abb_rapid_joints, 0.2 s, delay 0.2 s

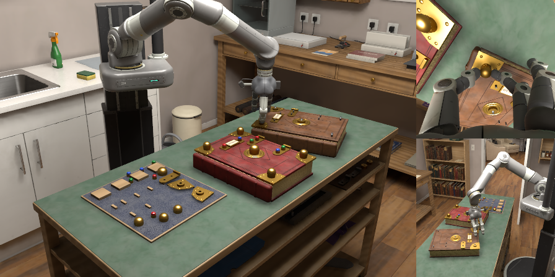R joints -23 58 55 97 -74 67 -77, 336 506 967, 0 0 -100, -93 37 0, 21, tips 0 -23 175, 30 95 176, 0 21 177, -30 95 176. Torso joints 867. Base. Camera 1832 -204 1616, -87 27 -42, 30 95 0
MoveAbsJ [-23.1,57.7,55.0,97.1,-73.9,66.7,-77.2], vmax, fine, tool0;
g_MoveTo 20.5;
Set_thumb [0.0,-22.5,175.3];
Set_index [30.3,95.3,175.8];
Set_middle [0.0,21.3,177.1];
Set_ring [-30.3,95.4,175.8];
Set_torso [867.1];
Set_base [0.0,0.0,0.0];

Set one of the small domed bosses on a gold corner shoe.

MoveAbsJ [-24.8,55.3,51.6,97.5,-69.6,63.7,-33.0], vmax, fine, tool0;
g_MoveTo 5.7;
Set_thumb [0.0,-6.6,169.4];
Set_index [30.3,95.0,175.9];
Set_middle [0.0,-1.9,167.5];
Set_ring [-30.3,95.0,175.9];
